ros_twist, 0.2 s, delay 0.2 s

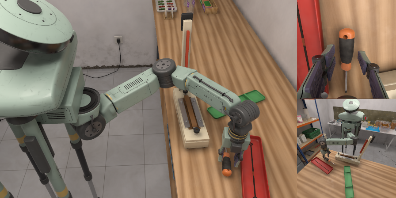R 753 -108 54, 0 0 -100, -97 22 0, 46. Base. Camera 438 -662 889, 2 73 -68, 100 -4 -1

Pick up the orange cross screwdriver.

twist: {linear: {x: -0.002, y: -0.005, z: -0.069}, angular: {x: 0.00, y: 0.00, z: 0.00}}
gripper: {position: 0.046}
cmd_vel: {linear: {x: 0.000, y: 0.000}, angular: {z: 0.00}}
